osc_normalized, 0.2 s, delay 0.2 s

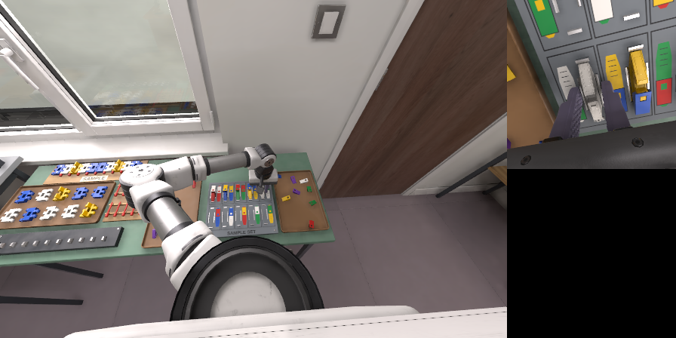R 654 -69 28, -1 0 -100, 0 100 0, 25. Base. Camera 244 -5 720, 61 -4 -79, -6 -100 0

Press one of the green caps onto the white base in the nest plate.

[0.001, -0.103, 0.107, -0.001, 0.010, -0.014, 0.55, 0.000, 0.000, 0.000]
